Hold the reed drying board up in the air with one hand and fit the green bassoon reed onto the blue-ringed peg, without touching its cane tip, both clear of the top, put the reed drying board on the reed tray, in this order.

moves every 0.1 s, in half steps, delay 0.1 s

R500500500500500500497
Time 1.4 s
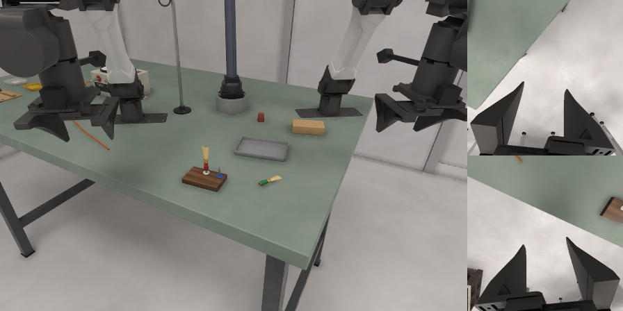C530 R434565371500600503600500510075 L581566385499600501600501510075

R508500499497496499500 L492500496498504501500
R518500498494490494500 L481498490494510502500
R532502495488484490500 L465500480489518504500
R544502493483476487500 L448500474485526505500
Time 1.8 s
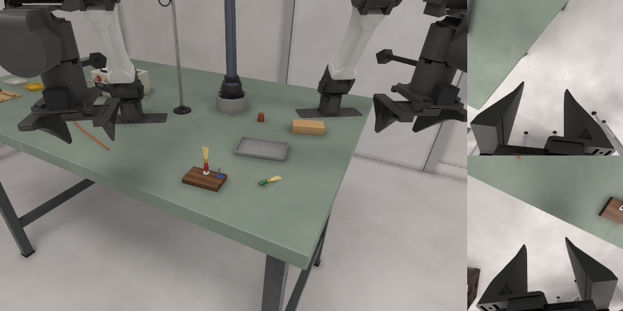C530 R437566370503600500599497515072 L578566383498600498600502504075

R553500494480472486500 L436498474483532506500
R556500495480470486500 L430496476481534507500
R554498498480470486500 L431496478481534507500
R557498499480468486500 L430496476481534507460
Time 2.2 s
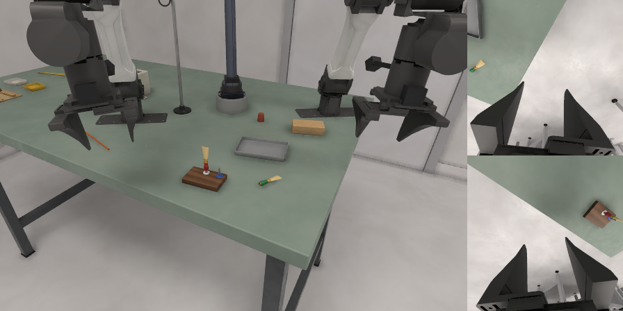C530 R447567369513599490594491533072 L565567378493599489598505483075

R558496501480468486500 L426494478482534509460
R556496503480470486500 L426492482482534509470
R556496503479470484500 L425492486482534509500
R556496503480470486500 L426490490481534507500
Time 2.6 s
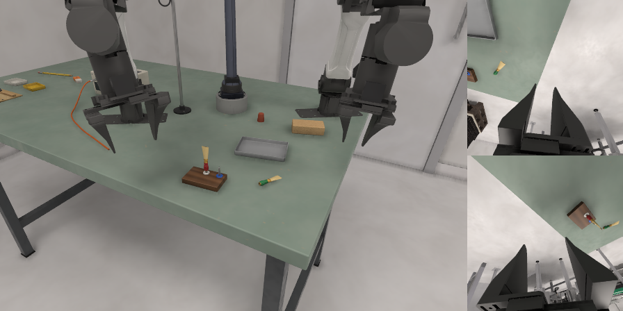C530 R458567369526595481584488553072 L551567374484597480592507460032

R554494504480468486500 L426488495482534509500
R553494506480468486500 L425486497482534509500
R553492511480468486500 L423486500482534509500
R553490513480470486500 L426484501484532508500
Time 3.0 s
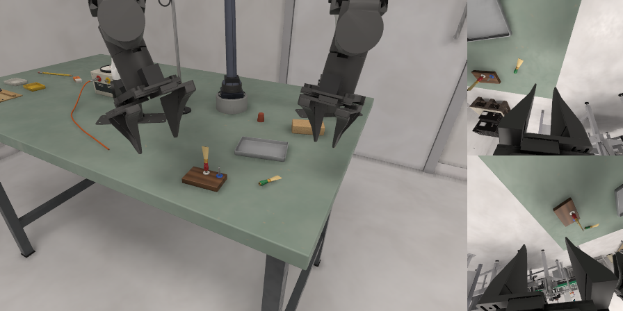C530 R468567369538589476570489570072 L537566372475593474580505441032

R554486515480470486500 L435486502486528507500
R554486515478468487500 L448486504487522507500
R553486517478468485500 L465488504491514505500
R549488519478470485500
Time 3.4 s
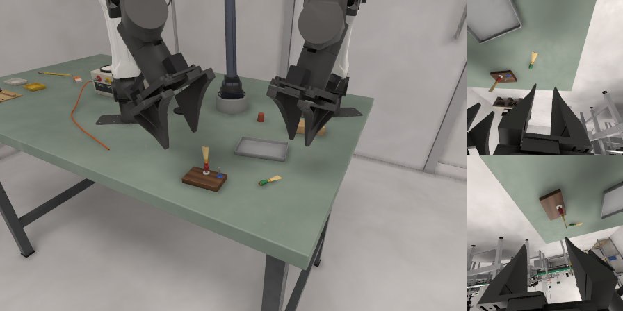C530 R478565372551582474554493584072 L527565373468591473571504430032

R545502518480472486500
R540526516483474489500 L496490501
R528554513489480493500
R515574512
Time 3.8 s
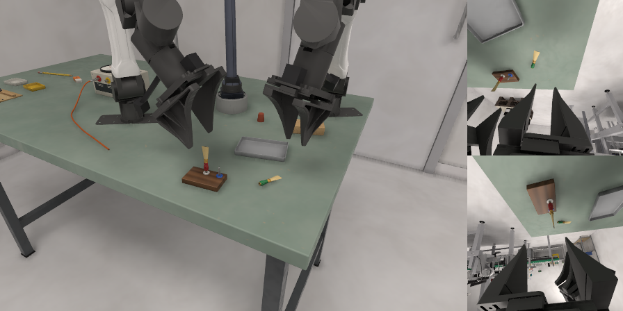C530 R485570374561575474540499592072 L527565373468591473571504429032

R507576508
R505570507503496501500
R505552507
hold
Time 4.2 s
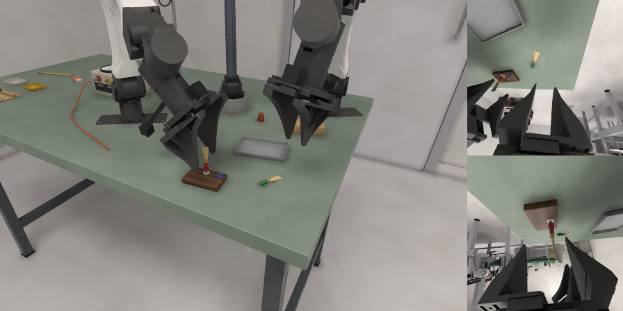C530 R486581375562575475538500592072 L527565373468591473571504429032

hold
hold
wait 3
R498524507506500498500 L484500502493508505500
R497540510512504498500 L468512501491514505500
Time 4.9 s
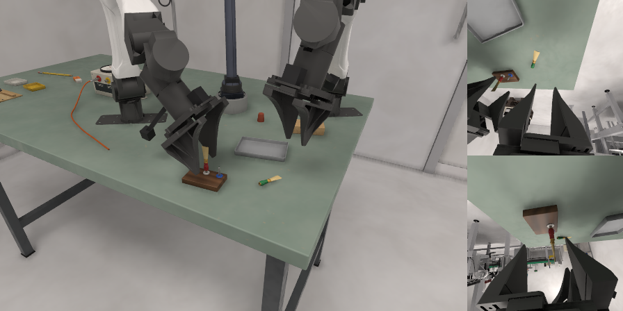C530 R486582375562575475538499592072 L526565373467590472570503428032

R498544511 L452530502489520506500
R496538506508502499500 L443546501489524506500
R494534502 L455566503491520505500
R496532499 L473578503496512501500
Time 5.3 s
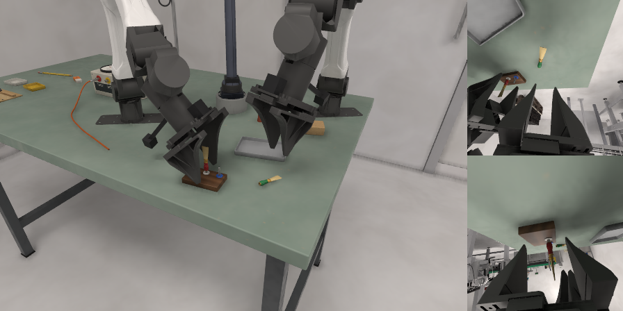C530 R485589376562575478539495592072 L517573372460587470560500420032

L489574504
L495560504502504499500
L499536504
hold
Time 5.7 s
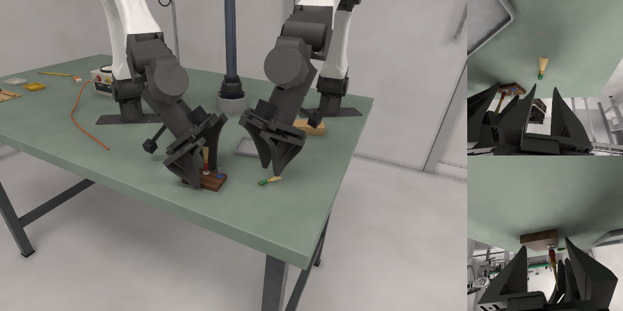C530 R485591376562575478540494592072 L516582372459586470559500419032

L498514505
R499510503502500499460 L498514505
R499510503502500499460
R497508503502500499460
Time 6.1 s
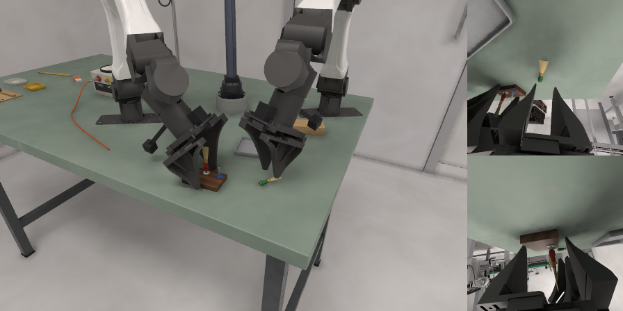C530 R485591376562575478540495592051 L516582373459586470558500419032

R497508503502500499460
R498508505502500499490
R498508505502500499490
R497504503502500499490
R499480498
R501450496499500498500
R500422489495500498500
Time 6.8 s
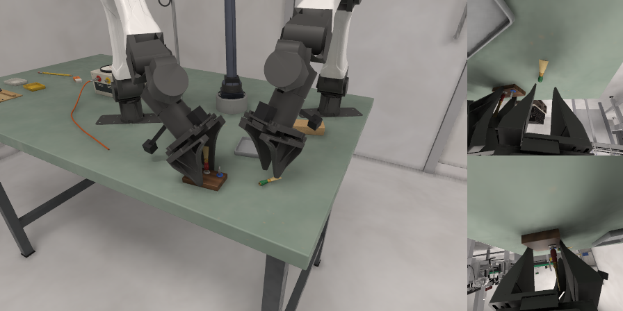C530 R485590376562576479540493592049 L516582373459586470558500419032

R496406482488498496500
R472408476482496498500
R450424478481494500500
R443448484484494502500
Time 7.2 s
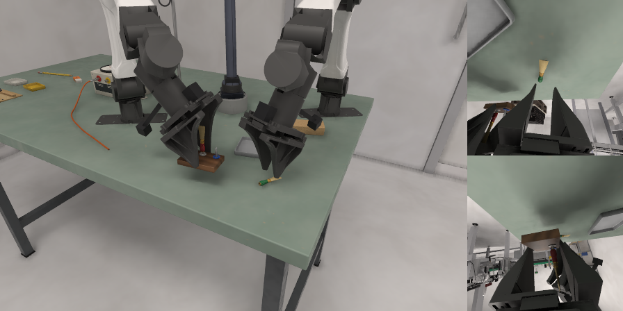C530 R481576374562575475538499592049 L516582373459586470558500419032

R455468493487494500500
R474480499
R488488502
R495494504500498500500
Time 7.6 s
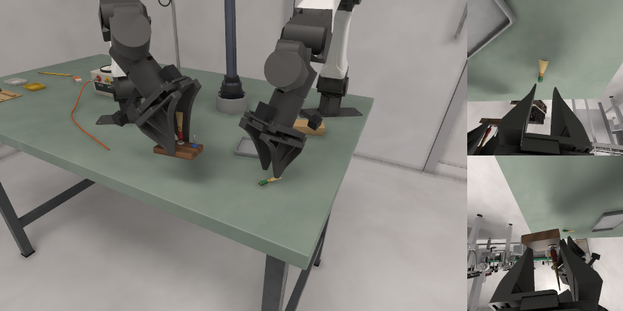C530 R473571372561574472536505593049 L516582373459586470558500419032

R498498505500498500500
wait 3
R500494500
hold
hold
L492518507503500503500
L487524511502498506500
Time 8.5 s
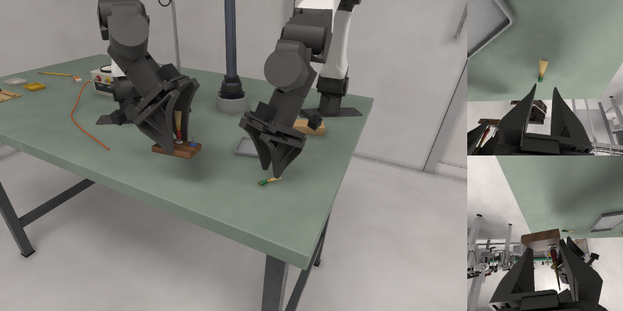C530 R473571373561574473536505593049 L516582373459586470558500419032

L488532513504498505500
L490534514503498503500
L493532509
L496528506
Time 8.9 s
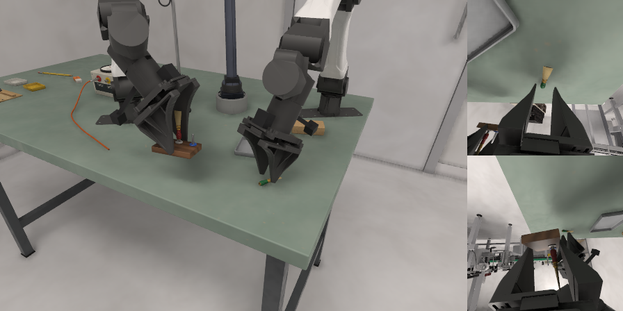C530 R473571373561574473536505593049 L514587374457585470560502420032

L497522503
hold
L498514507
hold
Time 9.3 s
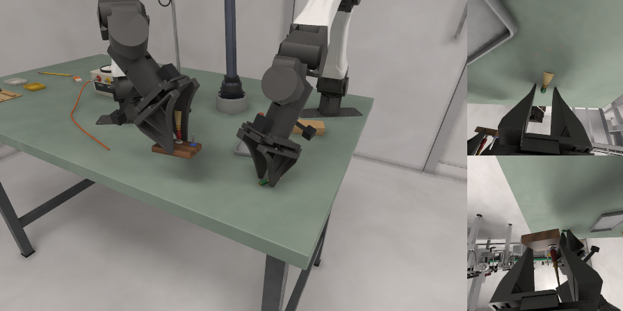C530 R473571373561574473536505593049 L514589374457585469560502420032

hold
hold
hold
hold
L498514507504500501474
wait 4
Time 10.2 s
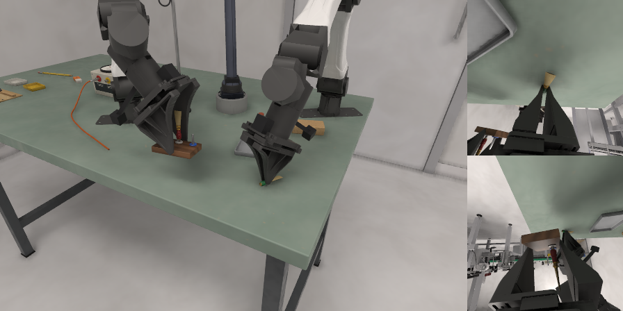C530 R473571373561574473536505593049 L514589374457585469560502420008

hold
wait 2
L498496505502502499500
L496466501501502502500
L496442499501498504500
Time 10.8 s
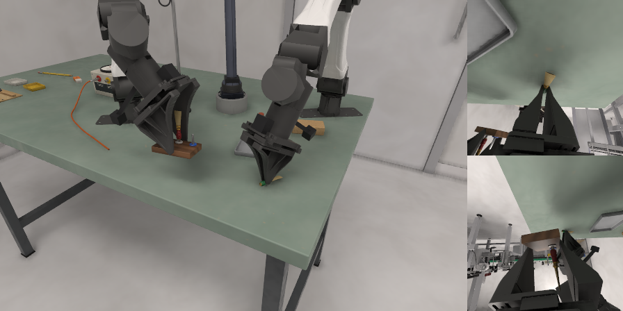C530 R473571373561574473536505593049 L514588374457585470560502420008

L493426498505492509500
L490434501513486512500
L488458502520482514500
L489478504524480515500
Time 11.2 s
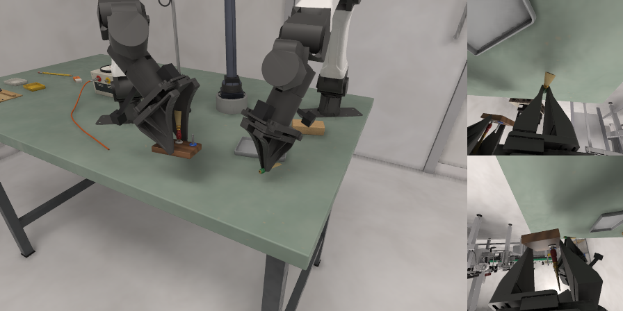C530 R473571373561574473536505593049 L513579375455586474564511424008

L488490502528478513500
L491498503530476513500
L492498503532476512500
L493496505532478512500
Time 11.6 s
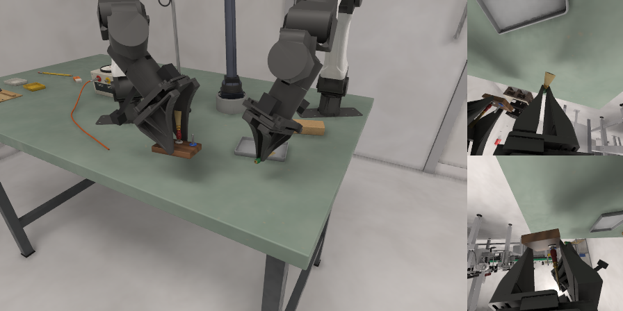C530 R473571373561574473536505593049 L511576376450585482573529438008

L491492503531478510500
L488488502529476511500
L487486500530476513500
L490486501532476512500
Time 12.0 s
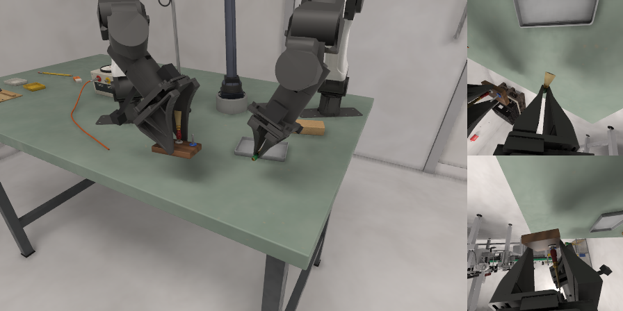C530 R473571373561574473536505593049 L509574377446584490578545457008

L491488499531478510500
L493486498531478510500
L494482496531478510500
L492480496531476510500
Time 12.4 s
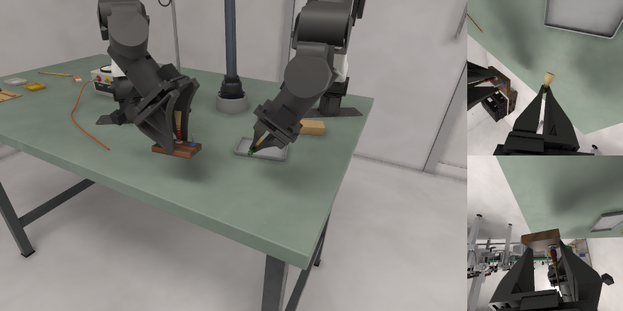C530 R473571373561574473536505593049 L507571377441581498579557479008

L490478497533476509500
L491480499532478508500
L494480496532478508500
L495480493533478509500
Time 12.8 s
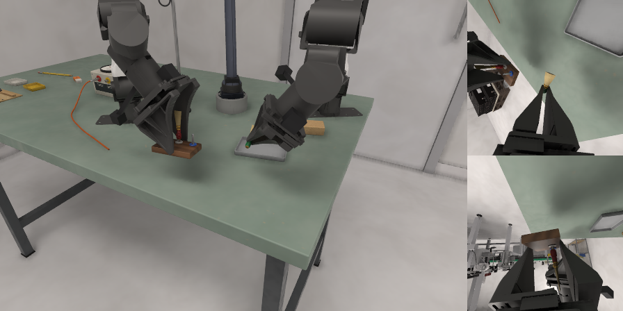C530 R473571373561574473536505593049 L506566377436577505577564503008

L497478491533478509500
L499478490532478508500
L499476490532478508500
R506490494494498500500 L500478489532478508500
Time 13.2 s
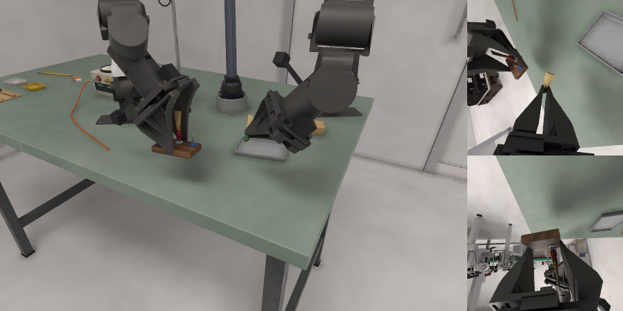C530 R473571373561574473536505593049 L505561375431572511571565527008

R518480485485494501500 L500480487532478508500
R531470474476490504500 L501480485535478509500
R547462466466486506500 L501478485535478509500
R557454465460486506500 L501476485534480507500
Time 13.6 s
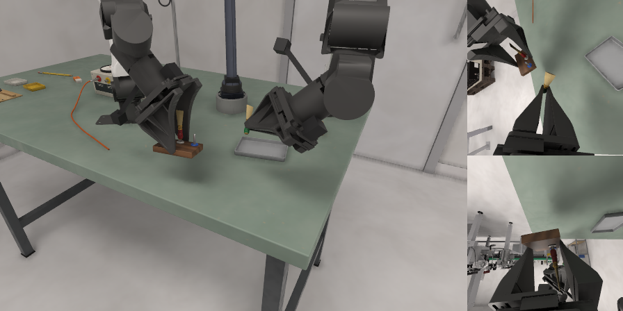C530 R476569371560574469532513594049 L505557373426565515563560550008

R559454470461488503500 L501476485534480507500
R555456476465488502500 L502476482534480507500
R545458482470490500500 L504478482535480509500
R533464486478494499500 L495480487532482508500
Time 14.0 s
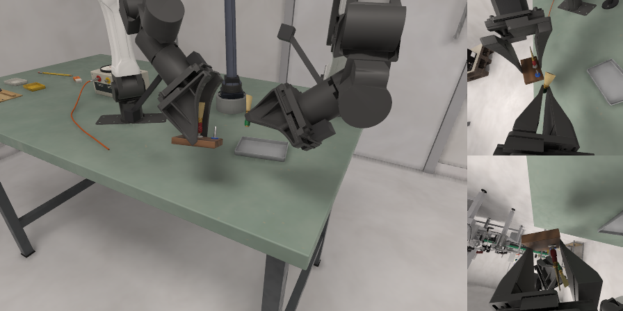C530 R486564367561568459523534591049 L505551371421559518553549569008

L478484499525486506500
L469492507516490503500
L463500515
L468496518
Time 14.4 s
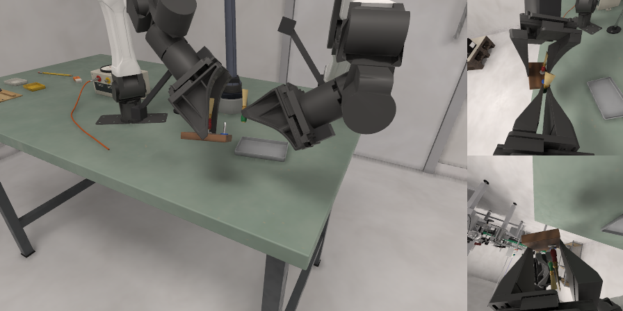C530 R488563367561567457522538590049 L501550370418554520545539580008

hold
hold
hold
hold
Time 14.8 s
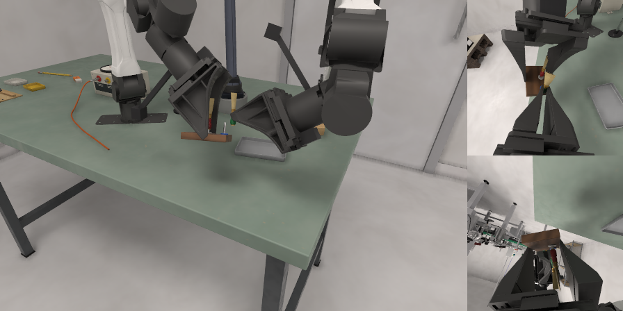C530 R488563367561567457522538590049 L498551372418554520545538581008

L497484503
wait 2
L495478510494500506500
L491474516493500509500
L488474521493500511500
L485480518494500508500
L486492514
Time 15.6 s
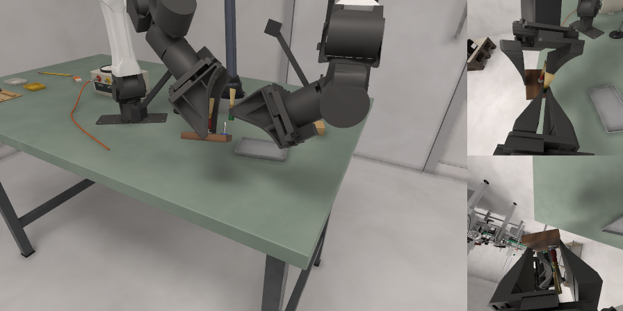C530 R488563367561567457522538590049 L497549374416551518543543580008

L487500507
L491498505
L495492504
hold
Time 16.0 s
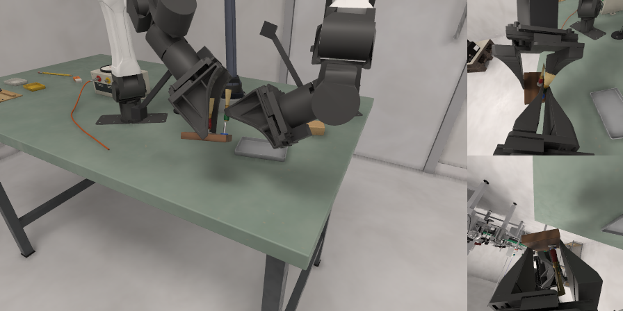C530 R488563367561567457522538590049 L495551375416551518543543579008

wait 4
L497490503501502502500
L497490503503502503500
L497492497501502504500
R509478490490498497500 L495504493499502503500
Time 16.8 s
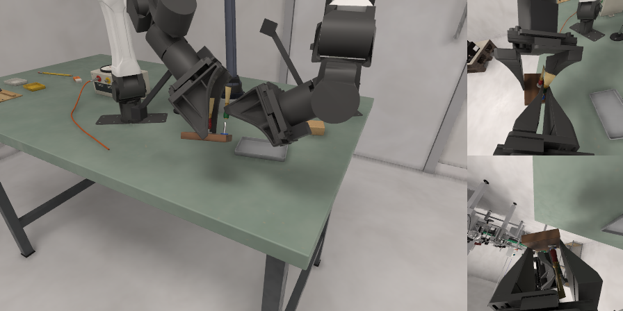C530 R488563367561567457522538590049 L495549375415550518543543579008

R513470489489496493500 L498522488497500499500
R519460487488496490500 L503540484498498494500
R526446489485494486500 L504560482498498488500
R536428487481490481500 L510584475498496482500
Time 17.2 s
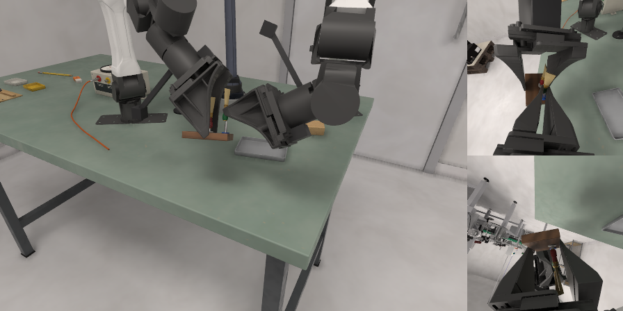C530 R489562367562566457522539590049 L495551373415550517542545579008

R545410490477486476500 L515608469497494473500
R555392493475484471500 L519624464497492469500
R557390492474484469500 L521628463497492467500
hold
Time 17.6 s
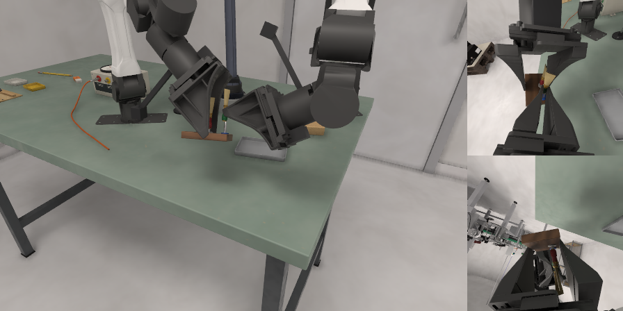C530 R489562367562566457521539590049 L495552373415549518542544579008

R559388492
R556392491474484469500 L521618465
R543416489479488476500 L514584474495494474500
R524444489486494486500 L505546485497496484500
R510470492492498494500 L499516496498498494500
R497492497496502501500 L497494503501500502500
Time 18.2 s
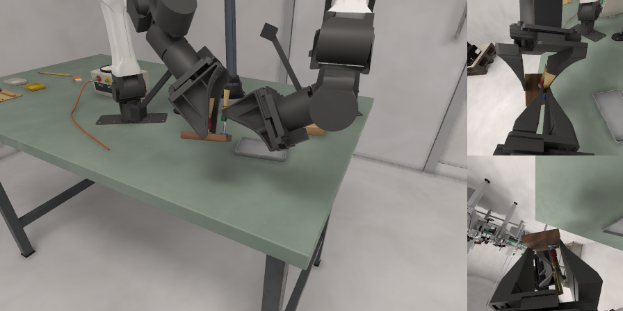C530 R488562367561567457521539590049 L495551374414548519542544579008

R497494497498502501500 L498490505499500503500
L499492503
R508486499496498495500 L500500500497500497500
R509482497495496493500 L499504498496500495500
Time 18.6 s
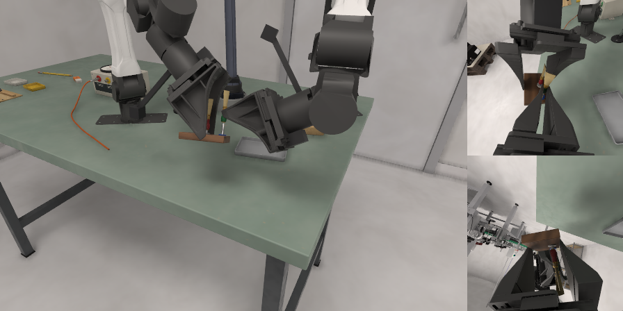C530 R487563366559568456522539589049 L494551374414547520542543580008

R507482495 L501504497
R509482497
L499502498497500497500
L499502498
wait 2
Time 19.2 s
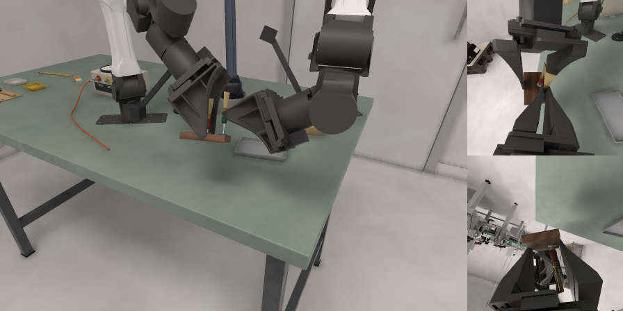C530 R488563367560567456521539590049 L495552374415548519542543580008

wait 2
R515468495490496491500 L501512496494498494500
R523456494488494485500 L503526490490496491500
R531440491485492482500 L510552480490496484500
R540424492481488477500 L513578472493496479500
R552400490477484470500 L518602466494494472500
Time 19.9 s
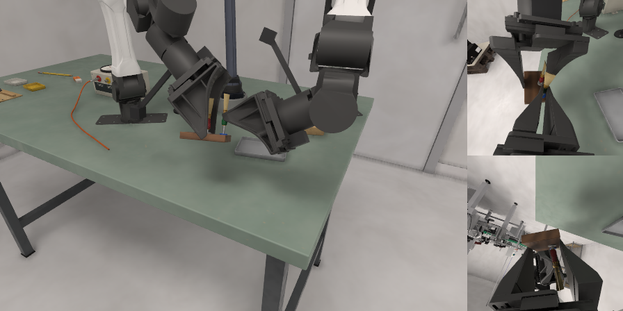C530 R488562367561567457521539590049 L495554373415550517542545579008

R565378492472480463500 L524622460494490466500
R568372493469480462500 L523626462497492467500
L521618465496494472500
L522616467493492469500
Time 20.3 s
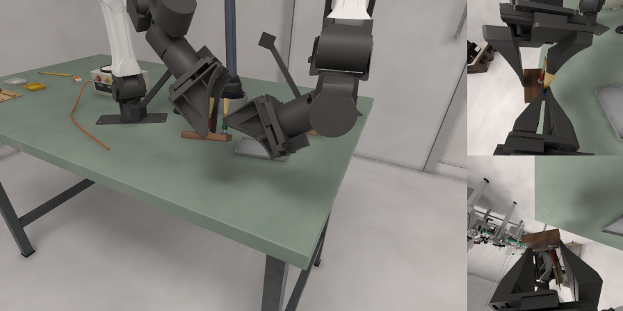C530 R489562367561566457521539590049 L495555372416551517543545578008

L523612470488488462500
L523610469490486459500
L523608469493486456500
L525612468498490458500
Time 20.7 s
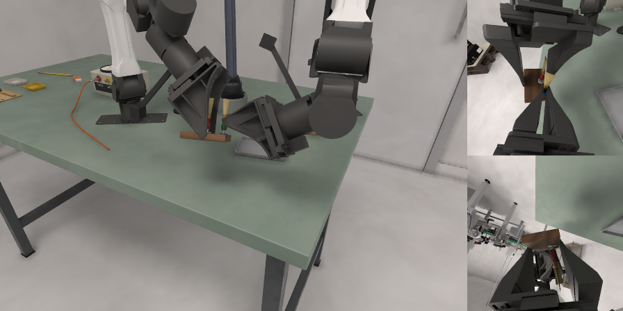C530 R488562367561566457521539590049 L495555372415550516542545579008

L527616467502492463500
L527614469495492463500
R565378492470480464500 L524606472490492465500
R550408491477486472500 L518572485491494476500
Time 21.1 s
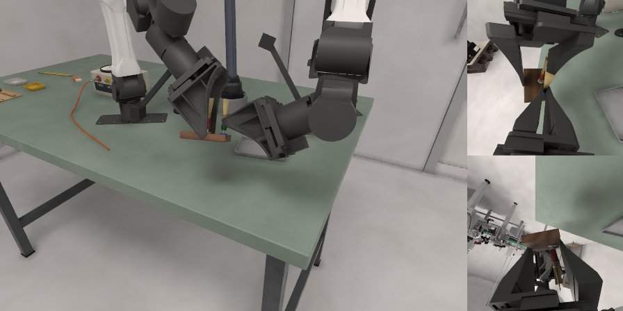C530 R488562367561566457521539590049 L495555372415550518542544579008

R532440489483492483500 L511538496495496485500
R522456486486496486500 L506518500497498491500
R515464484488498490500 L503504501498500494500
R515466484 L502504499
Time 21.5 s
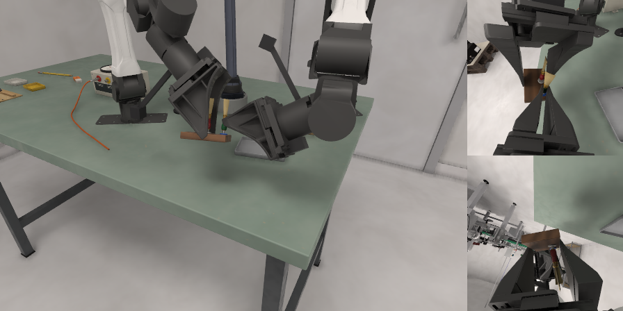C530 R488563367560567458521538590049 L495555373415549518542544579008

L504504499
hold
L502504499496500495500
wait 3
L504504499
hold
hold
R505480485492500494500 L502488506498500501500
R497494486496502499500 L502474512499502504500
R498496488496502499500 L501472515500502506500
R498494488 L502474512
R502488489493502498500 L503482508501500502500
R506480487492500496500 L504488505500500500500
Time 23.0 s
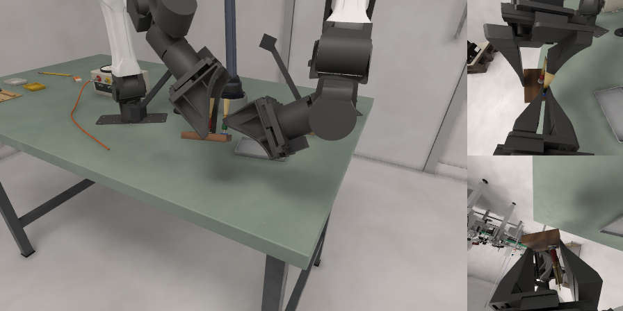C530 R488563367561568458520538590049 L495555373415549518542544579008

L503488508
L503488508
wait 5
L504488505499500498512
hold
L502488506
hold
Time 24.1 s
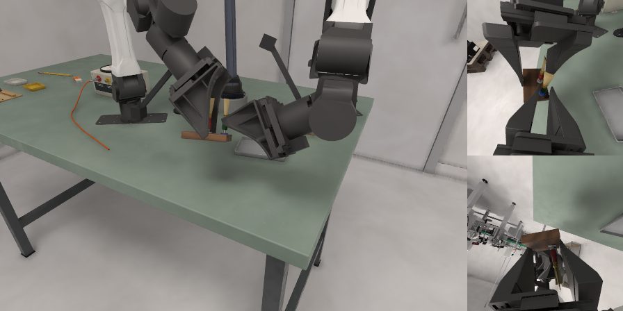C530 R488563367561568458520538590049 L495555374415550518542543580020

L511486496496500501500
L528484488497500503500
L539480480
L547482472
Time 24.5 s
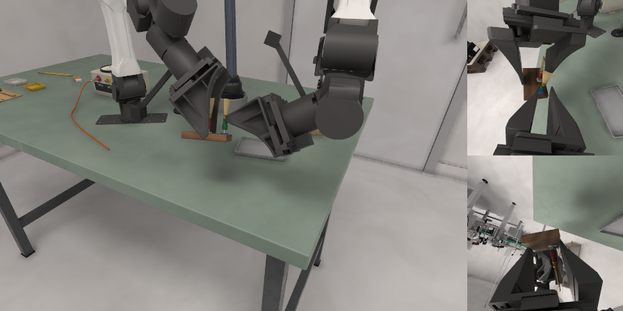C530 R488563367561568458520538590049 L499552372415549518542545579020

L544490474503500503522
L534496477508500506500
R513488495496500495500 L520500484510500505500
R527506510505500496500
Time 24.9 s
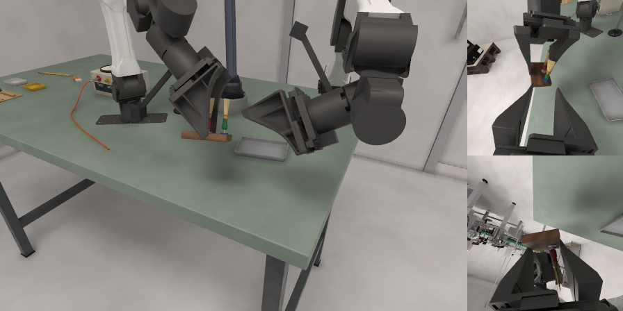C530 R489563368561567458520538590049 L506550368414547519541543580042

R543520531513502495500 L504500494
R561528557521502494500
R572528576525502493500
R572530583527502492500
